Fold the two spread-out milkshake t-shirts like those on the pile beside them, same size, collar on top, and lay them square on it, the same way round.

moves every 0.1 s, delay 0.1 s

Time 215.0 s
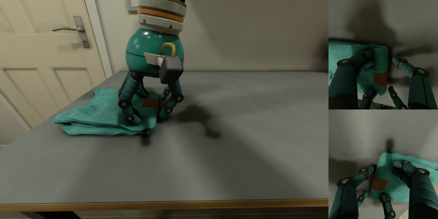C531 R491532298485599507406488469040t500470645i512528646m488528646e543413288 L490533329484599499599516499040t500529646i512472647m488471647e431457303 E500532

R499503500 L500502500
L500502500i500499500
R499502500 L500502500
R500503501 L499502500
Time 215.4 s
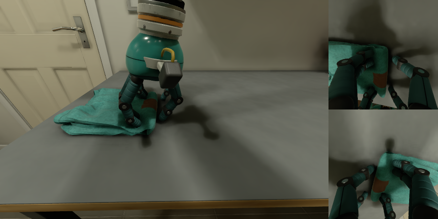C531 R491534298485599507406488469040t500470645i512528646m488528646e541413288 L490533329484599499599516499040t500529646i512472647m488471647e431458303 E500532

R500503501 L499502500
R500503500i500501500 L499502500
R499502500 L500502500
L500502500
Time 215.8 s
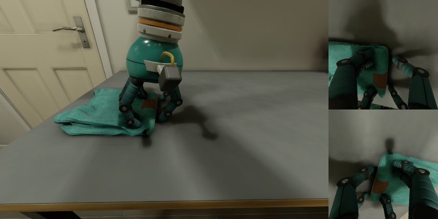C531 R491535298484599507406488469040t500471645i512528646m488528646e540413288 L489534329484599499599516499040t500529646i512472646m488472646e431458303 E500532

Ri500501501
Rm500501501
Lt500501500
Re497500499
Rt500504500i500496500m500496500 Lt500496500i500503501m500504501
Rt500505500i500495500m500494500 L499502500t500495500i500504500m500505500
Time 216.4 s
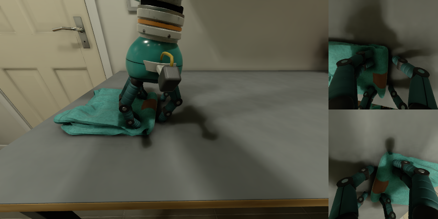C531 R491535298485599508406488469041t500470645i512528647m488528647e539413287 L490534329484599499599516499040t500529645i512472646m488472646e431458303 E500532

R498502500i500495500 L498501500i500505500
R498501500t500505500i500495500m500494500 L497501500t500495500i500505500m500506500
R498501500t500505500i500495500m500494500 Lt500495500i500505500
Rt500505500i500495500m500494500 L498502500t500495500i500505500m500505500
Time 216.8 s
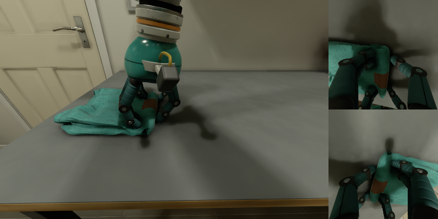C531 R490534298484598507406487469031t500475645i512524646m488523647e539413287 L489534329484599499599516499031t500524645i512476646m488476647e431458303 E500532

R499502500t500505500i500495500m500494500 Lt500495500i500505500m500505500
R498502500t500505500i500495500m500494499 L498502500t500495500i500505500m500506500
R498502500t500505500i500495500m500493499 L498502500t500495500i500505500
R499502500t500505500i500495500m500494499 Lt500495500i500505500m500506500
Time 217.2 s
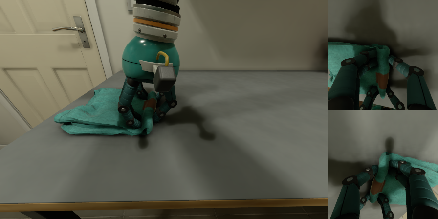C531 R489534298484598507406487469020t500481645i512520647m488517647e538413287 L488534329484599499599516499022t500518646i512479647m488480647e430458303 E500532

R499502500t500505500i500495500m500494500 L499503500t500495500i500505500m500506500
R499503500t500505500i500495500m500495500 L498503500t500494500i500505500m500507499
R499503500t500506500i500495500m500495500 L498503500t500494500i500506500m500507499
R499502500t500506499i500495500m500494499 L498503500t500494499i500506499m500507499
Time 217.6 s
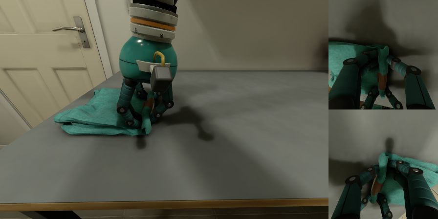C531 R488534298484598507406487469012t500485646i512517647m488512647e537413287 L487533329484599499599516499014t500514646i512482647m488483648e429458303 E500532

R499503500t500507499i500501500m500494499 Lt500493499i500506499m500507499
Rt500501499i500501500m500493499 L499503500t500498499i500507499m500507499
Rt500501499 Lt500493497i500505498m500506498
R500502500t500508497i500496499m500494497 Lt500482491i500514495m500514494
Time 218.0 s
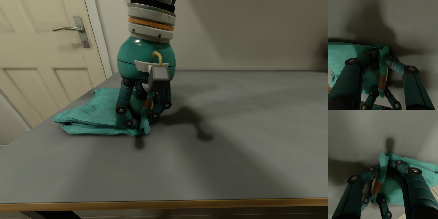C531 R488534298484598508406487469009t500487647i512516646m488510648e536413287 L487533329484599499599516499010t500512647i512485647m488486648e429458303 E500532

Rt500519491i500488496m500487493 L500502500t500473485i500520491m500521490
R500503501t500528485i500481492m500480489 Lt500472483i500523490m500522489
Rt500528483i500480491m500478488 L499503500t500473484i500522490
R501503500t500526485
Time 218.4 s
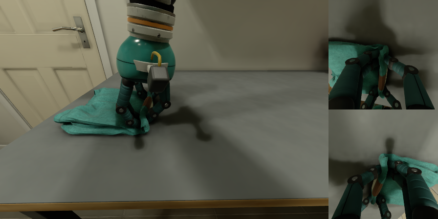C531 R488534298484598508406487469003t500491645i512512645m488510647e536413287 L487533329484599499599516499005t500509645i512486647m488488646e429458303 E500532

hold
Ri500483493
hold
hold
Re496500499
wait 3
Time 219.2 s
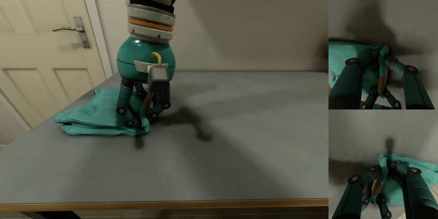C531 R488535298484598508406487469003t500491645i512512645m488510647e536413286 L487533329484599499599516499005t500509645i512486647m488488646e428458303 E500532

hold
R500501500499500499500 L499500501
R499498500499500498500 L497497501499500498500
R497494500500500497500 L496495500
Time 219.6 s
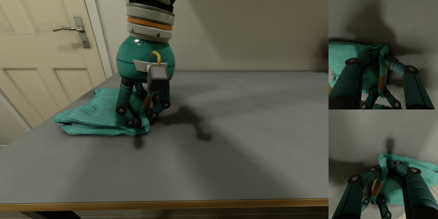C531 R488534298485599507406488469003t500491645i512511645m488510647e536413287 L486533329484599499599516499004t500509645i512486646m488488646e428457303 E500532

R495491500500500497500 L495492500500500497500
R494488499500500497500 L494488500500500496500
R494486499500500496500 L493486501500499496500
R493484499500500496500 L493484500500499496500
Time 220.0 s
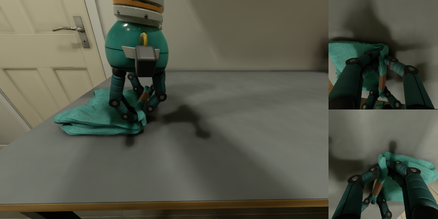C531 R486530298489599507405492469002t500491645i512511645m488510647e537412286 L484529329489599498599511499004t500509645i512487646m488488646e424456302 E500532

R491482500500500496500 L492483500500500495500
R490480500500500495500 L490481501500500495500
R489479500500500494500 L488480501500500495500
R486477500500500495500 L486477500500499495500
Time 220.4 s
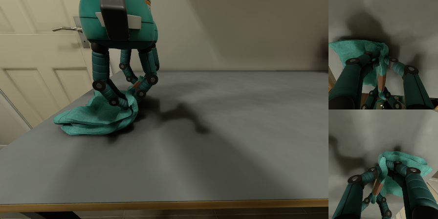C531 R482522298496600508405499469002t500491645i512511645m488510647e536410284 L480521329496600499600504499004t500509645i512487646m488488646e416452300 E500532

R483475500500500495500 L483476501500499494500
R482475499500499495500 L481476501500499494500
R481476499500499495500 L480477501500499495500
R481476500500499495500 L480476501499498495500
